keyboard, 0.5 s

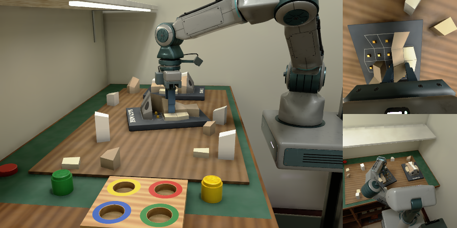R -5 276 953, 0 100 -1, 20 -1 -98, 29. Base. Camera 334, 0 30 95, 100 0 0

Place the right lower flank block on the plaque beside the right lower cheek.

> d1 z19
